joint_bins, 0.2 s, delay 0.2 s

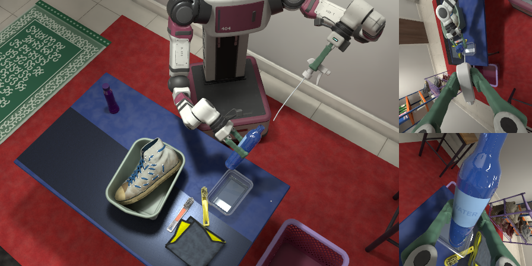R joints 26 12 90 -132 64 -71, 564 -60 212, 63 61 -49, 77 -39 50, 41. L joints 53 62 104 -79 98 97, 419 191 464, 36 -61 -71, -60 43 -68, 20. Torso joints 460. Camera 1237 -305 1570, -49 6 -87, 16 99 -2

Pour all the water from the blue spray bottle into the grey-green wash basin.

124 142 128 136 109 173 83 128 128 128 128 128 128 1 128
